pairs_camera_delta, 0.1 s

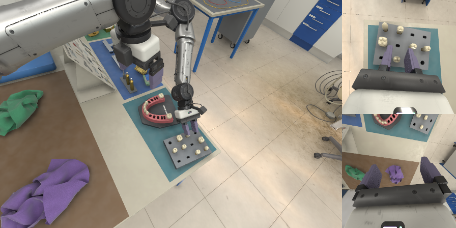R -79 -109 401, -5 51 86, 80 53 -28, 94. L 89 74 688, 24 96 17, -90 28 -34, 31. Base. Camera 676, 13 -56 -82

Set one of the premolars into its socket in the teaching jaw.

R: position x=+0 y=+0 z=+0 | L: position x=-1 y=+4 z=+6
